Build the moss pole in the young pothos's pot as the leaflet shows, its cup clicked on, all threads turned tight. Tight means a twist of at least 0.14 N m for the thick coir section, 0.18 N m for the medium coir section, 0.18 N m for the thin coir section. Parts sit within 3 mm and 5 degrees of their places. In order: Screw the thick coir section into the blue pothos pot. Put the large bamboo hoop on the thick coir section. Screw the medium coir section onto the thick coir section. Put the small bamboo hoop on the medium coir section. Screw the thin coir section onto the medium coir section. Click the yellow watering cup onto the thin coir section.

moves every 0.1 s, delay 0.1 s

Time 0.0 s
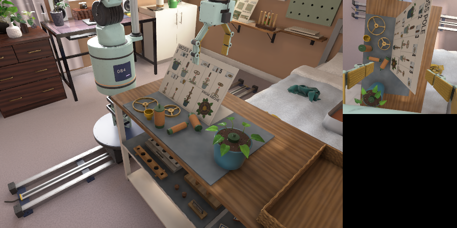C537 R548597488500600500578500563176e476440547

hold
R495499497500499500500
R488498493500498500473
R476502487500495500500
R465511480500492500460
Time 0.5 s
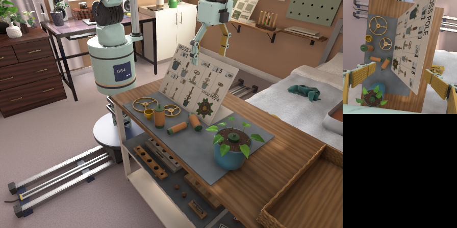C537 R543597485500600500575500566153e474439546

R457519475500490500460
R455522474500488500460
R456523476500487500460
R456524476499487501464
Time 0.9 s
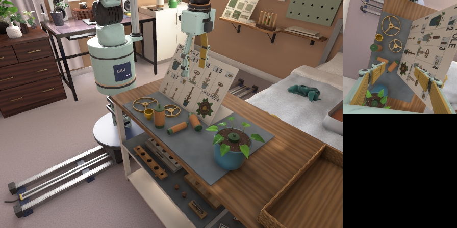C537 R524606475501600501563499578095e467440538

R456525475499487501500
R457525476499486501500
R457526475499487501500
R458527477499488501500
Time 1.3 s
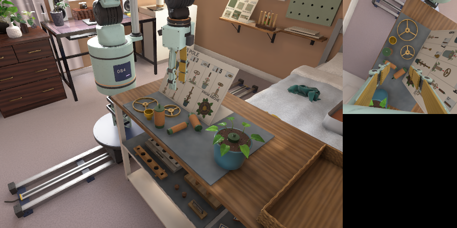C537 R506616464501600501546498589074e461443527

R462527478498489501500
R467526481498491502500
R476522488498494502500
R487517493499497502500
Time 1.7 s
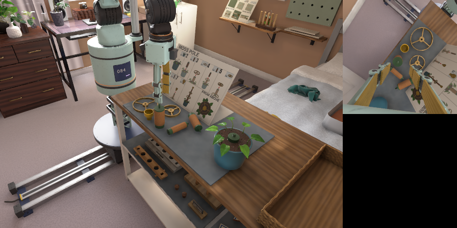C537 R492628457501600501533499594074e457448517

R495508497499499501500
hold
R500501500499500501500
hold
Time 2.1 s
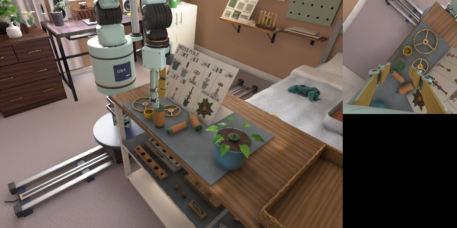C537 R490630456500600500532499595074e457449515

hold
R500504500
R500512501
R500521501
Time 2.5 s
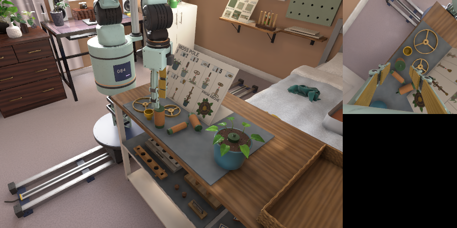C537 R490632456500600500532500595074e458451514

R501526500
R501528500
R500527500
R499520501
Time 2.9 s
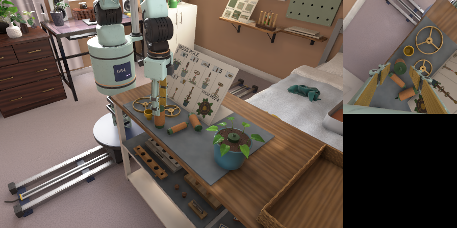C537 R491643456500600501532499595074e462457508

R500513500
R500507500
hold
hold
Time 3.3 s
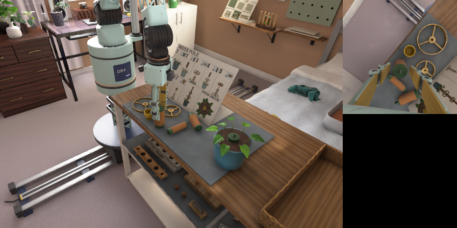C537 R491647456500600500532500595074e463460506

R500499501500500500469
hold
R500500500
hold
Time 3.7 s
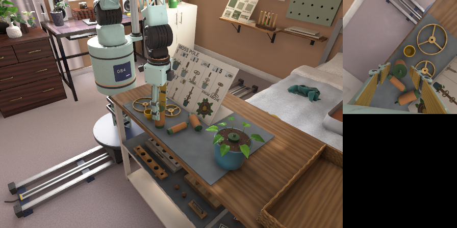C537 R491647456500600500532500595065e463459506

hold
hold
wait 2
R500500500500500500493
R500497500500500500504e500496500
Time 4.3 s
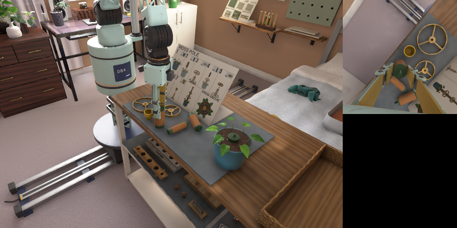C537 R491647456500600500532500595049e463459506

R500491500e500490500
R500484500e500484500
R500479500e499479501
R500474500e498476503
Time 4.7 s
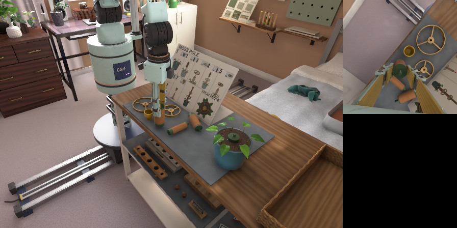C537 R491642456500600500532500595049e463454506

R500474500e498476503
R500477500e499478501
R500480500500500500500e500479500
R500479500e500479500
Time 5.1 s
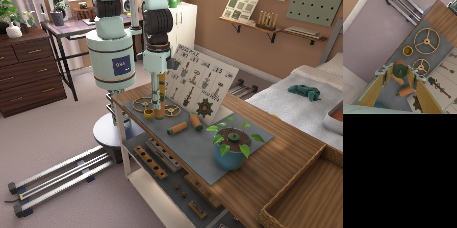C537 R491632456500600500532500595049e462444507

R500479500e500479501
R500480500e500480500
R500479500e500479500
R500479500e500479500
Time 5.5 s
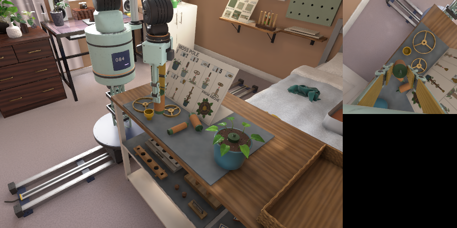C537 R491623456500600500532500595049e462435507

R500480500e500480499
R500480500e500480500
R500480500e500480500
R500480500e500480500
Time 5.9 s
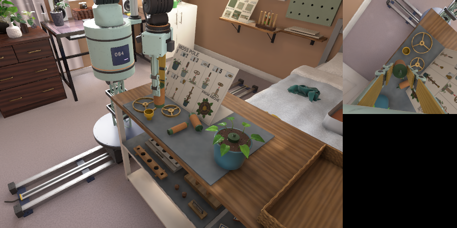C537 R491615456500600500532500595049e462426507

R500480499e500480500
R500480500e500480500
R500482500e501481499
R500487500e503484496
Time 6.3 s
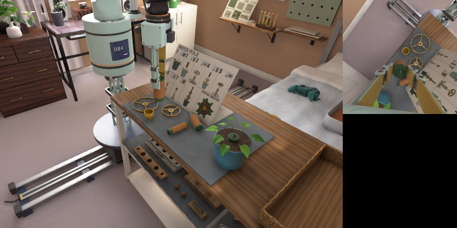C537 R491606456500600500532500595049e462418507

R500493500
hold
hold
hold
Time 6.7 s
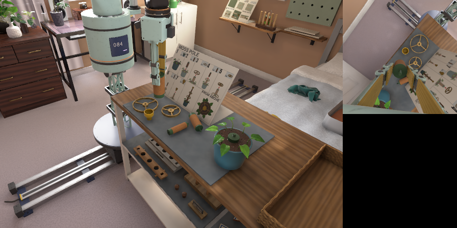C537 R491604456500600500532500595049e463416506

R500499500
hold
R501494500
R501485499500499500500
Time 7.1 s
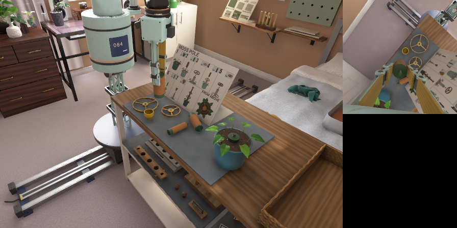C537 R491604456500600500532500595049e463416506

R511481492500492500500
R527483481500482500500
R539489474501473501500
R543494471500468500500
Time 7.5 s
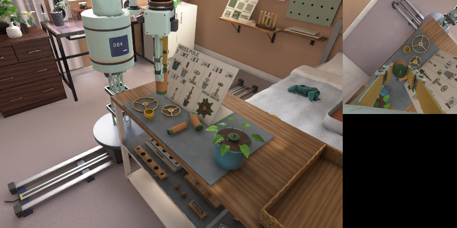C537 R498597451500600500515500599049e466416508

R542497471499467499500
R540499472498466498500
R538500473499465498500
R537500474499465498500
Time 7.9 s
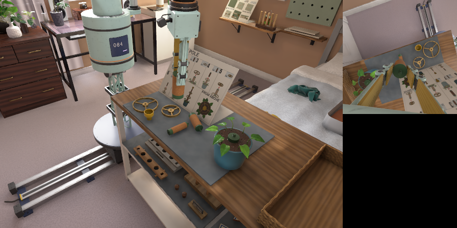C537 R515595439498600501466498594049e474424503

R536500475499465498500
R535500476498465498500
R535501475498465498500
R535502476499466498500
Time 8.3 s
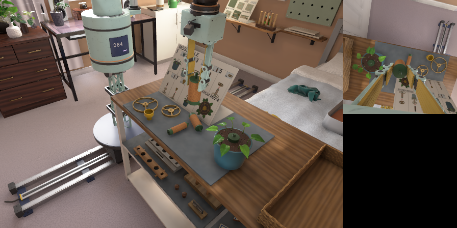C537 R530595428499600501423498564049e482434499

R536503476499466498500
R536504475499466498500
R538506474499465498500
R539508472499465498500
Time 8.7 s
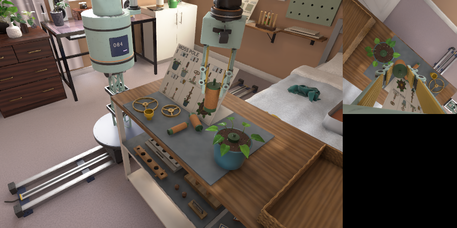C537 R545596418499600502402498518049e490447494

R539513473498467498500
R538518474498470498500
R531524479498476498500
R519527486498482498500
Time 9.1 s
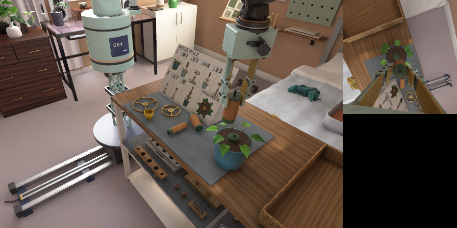C537 R561602407498600502404499471049e499467488

R508524493498490498500
R502516497498496498500
R500509499
hold
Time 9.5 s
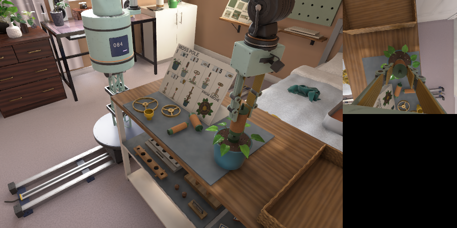C537 R564611404499600501409500459049e500472486

hold
hold
R499501502
R499502503
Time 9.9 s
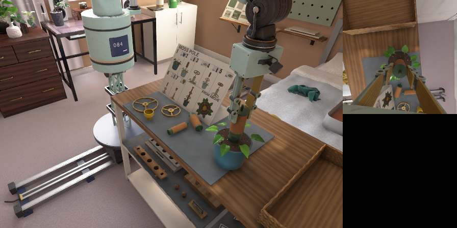C537 R564611404500600500409500459049e500472486

R500502502
R500503501
R500504500
R500504500
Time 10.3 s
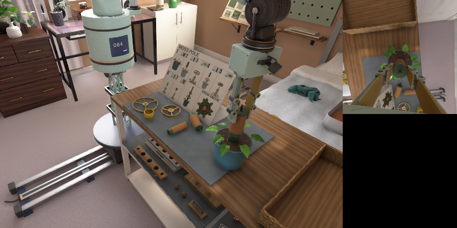C537 R564613405500600500409500459049e500472486

R500503500
R500503500
R500502500
R500502500500500499500
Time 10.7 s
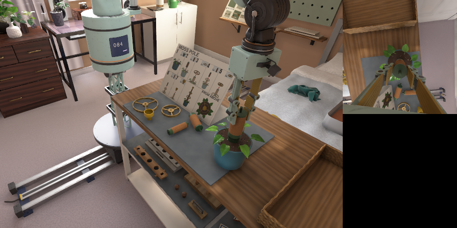C537 R564614405500600500409500459049e501473486

hold
hold
R500502500500517500500
R500502500500534500500
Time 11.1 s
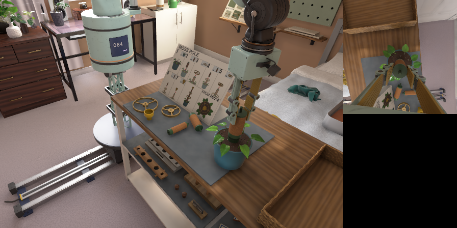C537 R564614405500600500406500467049e501472486

R500502500500541500500
R500502500500541500500
R500502500500542500500
R500502500500542500500
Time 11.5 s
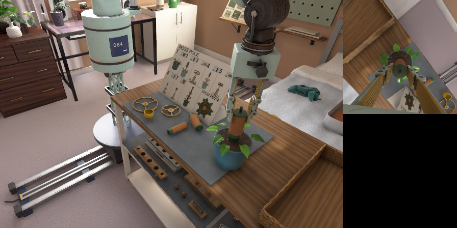C537 R564614405500600500404500527049e501473486

R500502500500542500500
R500502500500542500500
R500502500500542500500
R500502501500542500500
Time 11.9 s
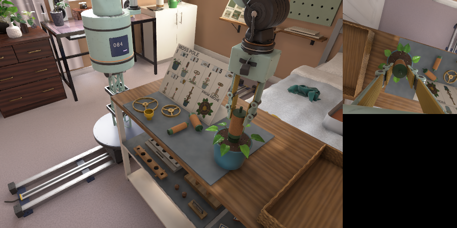C537 R564614405500600500437500578049e501473486

R499502501500541500500
R499502501500541500500
R499502501500542500500
R500502501500542500500
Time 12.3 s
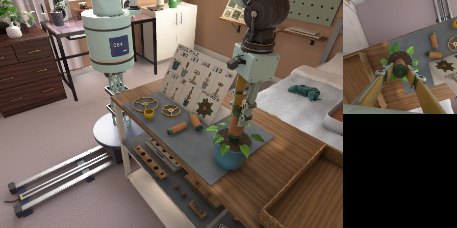C537 R564614405500600500493500600049e500473486

R500502501500542500500
R500502501500541500500
R500502501500541500500
R500502501500542500500
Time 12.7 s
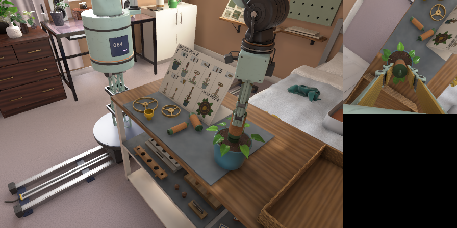C537 R564614405500600500552500586049e500473486

R500502501500542500500
R500502501500542500500
R500502501500542500500
R500502501500541500500
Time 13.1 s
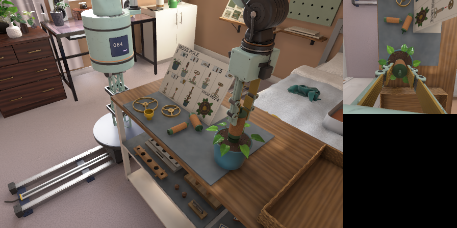C537 R564614404500600500592500539049e500472486

R500502501500541500500
R500502501501541500500
R500502501501542500500
R500502501501542500500
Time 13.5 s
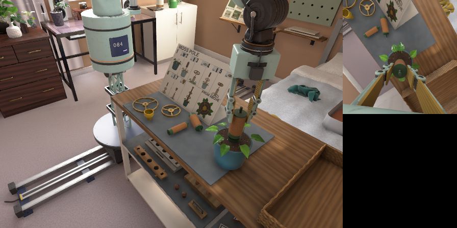C537 R564614404500600500598500480049e500473486

R501502501500542500500
R501502501500541500500
R501502501500541500500
R500502501500542500500
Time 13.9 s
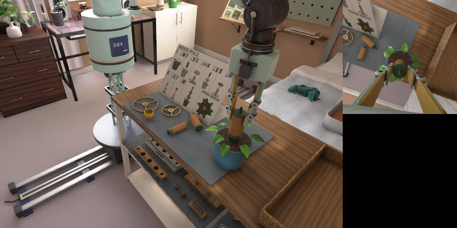C537 R564614404500600500568500427049e501473486

R500502501500542500500
R501502500501541500500
R501502500501541500500
R501502501500541499500
